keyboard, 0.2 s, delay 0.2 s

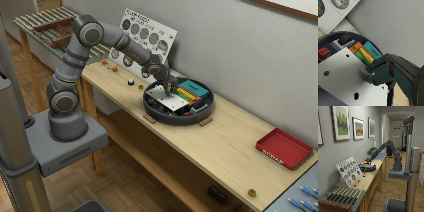R 55 832 1243, 0 100 0, 79 0 62, 7, tips 12 30 105, 21 48 106, 6 49 105. Base. Camera 922, 0 59 81, 100 -1 0

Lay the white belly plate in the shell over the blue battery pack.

> f5 x7
